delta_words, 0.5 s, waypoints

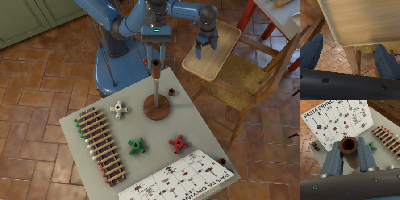R 2 661 392, -2 49 -87, -100 0 2, 29. L 262 1012 676, 12 97 -23, 81 4 58, 94. Base. Camera 1859, -3 93 38, 100 3 0

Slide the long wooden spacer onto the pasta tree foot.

R right 1 down 191 near 1 tipaway 0 close 6 L right 0
